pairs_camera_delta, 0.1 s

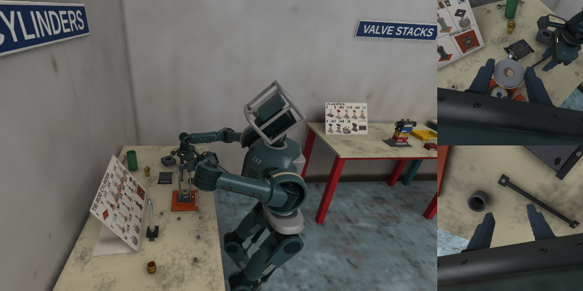R -209 140 1557, -5 87 48, -76 -35 55, 52. L -176 106 1289, -68 18 71, 63 -35 69, 48. Base. Camera 967, 5 -87 -48

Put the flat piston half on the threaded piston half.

R: position x=+0 y=+0 z=+0 | L: position x=-1 y=+14 z=+8 grip=-4
